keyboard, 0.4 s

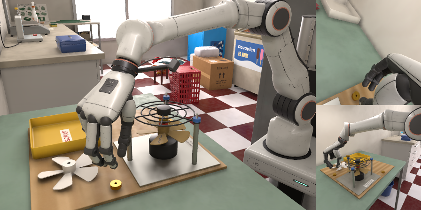R -100 355 566, 0 100 0, -50 0 -87, 27, tips 21 43 176, 33 90 177, 8 91 178, -14 60 83, -32 59 76. Base. Camera 1272, 0 37 93, 100 0 0

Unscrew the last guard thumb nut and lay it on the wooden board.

> d10 r67 w42 e28 z3 thumb 0 -1 1 index 0 1 1 middle 1 0 0 ring 0 -1 7 little 0 0 4
